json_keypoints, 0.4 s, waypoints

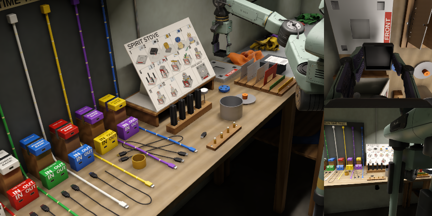R 785 -269 1014, -1 2 -100, -100 0 1, 57. Base. Camera -184 1239 1703, 60 -64 -49, -76 -65 -8
{"arm": {"points": [786.1, -270.7, 1134.0, 823.2, -268.9, 1013.6, 746.4, -268.7, 1014.5]}, "base": [0.0, 0.0, 0.000]}

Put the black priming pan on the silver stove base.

{"arm": {"points": [842.7, -308.2, 1058.8, 876.3, -307.9, 938.8, 809.0, -307.7, 938.8]}}
